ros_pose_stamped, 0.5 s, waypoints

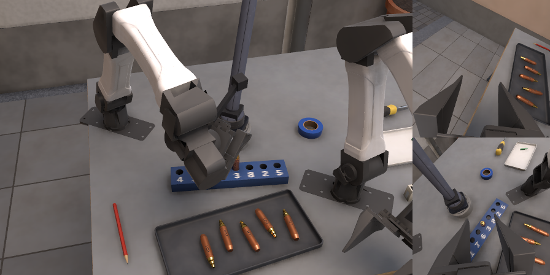R 123 58 151, -68 22 -70, 28 96 3, 52. L 304 353 109, 63 -44 -64, -55 -83 3, 75. Camera 749 269 741, -67 -30 -68, -40 92 -1
right_pose: {position: {x: 0.1231, y: 0.0582, z: 0.1509}, orientation: {x: -0.126, y: -0.914, z: -0.066, w: 0.380}}
right_gripper: {position: 0.0525}
left_pose: {position: {x: 0.3042, y: 0.3533, z: 0.1088}, orientation: {x: 0.868, y: -0.255, z: 0.403, w: 0.135}}
left_gripper: {position: 0.0750}

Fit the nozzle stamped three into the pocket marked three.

finished: true
